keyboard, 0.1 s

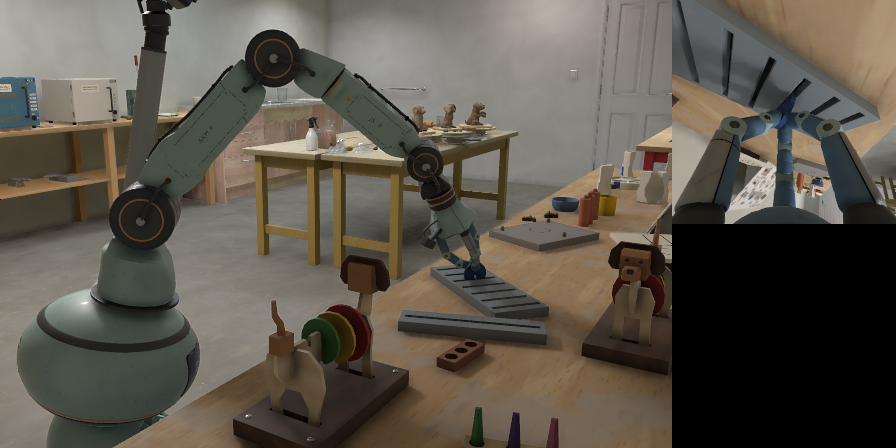R 283 398 1296, 45 89 13, -27 0 96, 1, tips 0 -11 146, 5 5 145, -6 5 144. Base. Camera 452, 0 23 97, 100 0 0

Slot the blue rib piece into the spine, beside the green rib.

> r1 z24
